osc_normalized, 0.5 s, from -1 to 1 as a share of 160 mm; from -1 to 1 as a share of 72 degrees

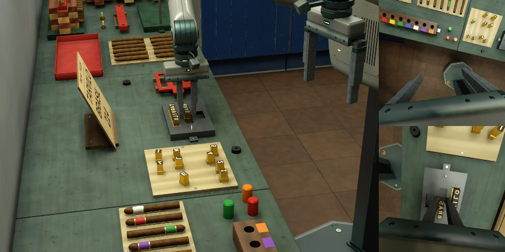R 510 -298 39, 0 0 -100, 93 -37 0, 26. L 460 249 325, 0 0 -100, 0 -100 0, 128. Base. Camera 1361 1184 921, -44 -76 -48, -86 51 -3

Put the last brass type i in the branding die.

[0.080, 0.071, 0.219, 0.001, -0.001, 0.074, 0.59, -0.002, -0.001, 0.001, 0.000, 0.000, 0.000, -1.00, 0.000, 0.000, 0.000]
